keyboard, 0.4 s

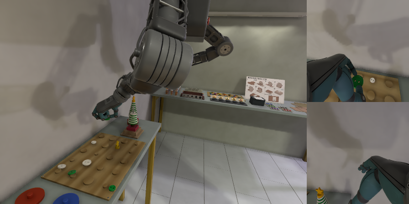R -29 214 1154, -44 79 -42, -86 -24 45, 96, tips 15 -12 123, 21 106 124, 4 106 125, -13 107 122. L -199 316 692, -8 94 32, 93 -5 36, 18, tips 17 -24 107, 17 -69 108, 6 -45 63, -10 -43 56. Base. Camera 479, 2 30 95, 100 -7 0

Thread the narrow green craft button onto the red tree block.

L> d56 r17 w87 e1 l1 x15
